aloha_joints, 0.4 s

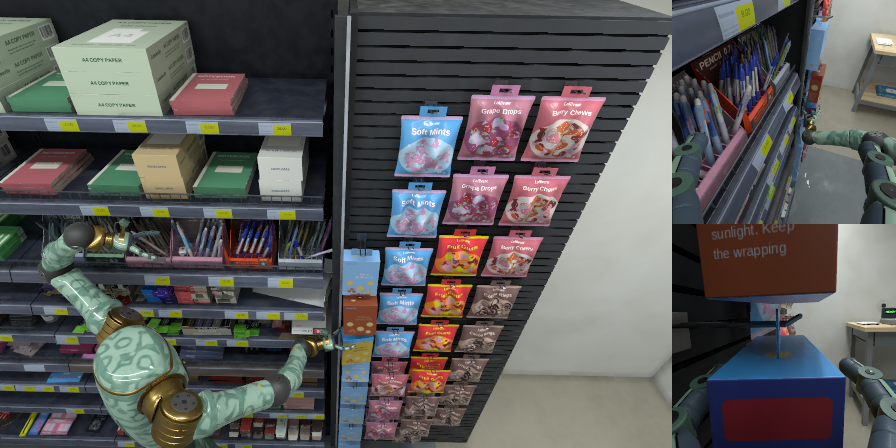R joints 63 11 -93 45 -34 -82 -152, 591 -177 992, 79 -58 21, -59 -80 3, 64, tips 0 -37 97, 0 37 97. L joints 49 109 33 128 -50 72 -60, 194 186 1409, 82 -42 -39, -47 -88 -3, 83, tips 0 50 96, 0 -49 97. Torso joints 448. Camera -9 -704 2102, 55 56 -62, 72 -69 1
[0.856, 1.895, 0.576, 2.233, -0.875, 1.254, -1.052, 1.00, 0.000, 0.050, 0.096, 0.000, -0.049, 0.097, 1.094, 0.200, -1.631, 0.791, -0.592, -1.437, -2.654, 0.76, 0.000, -0.037, 0.097, 0.000, 0.037, 0.097, 0.448]

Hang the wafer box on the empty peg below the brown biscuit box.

[0.856, 1.896, 0.576, 2.233, -0.875, 1.253, -1.052, 1.00, 0.000, 0.050, 0.096, 0.000, -0.049, 0.097, 1.076, 0.242, -1.632, 0.963, -0.599, -1.554, -2.713, 0.77, 0.000, -0.037, 0.097, 0.000, 0.038, 0.097, 0.448]
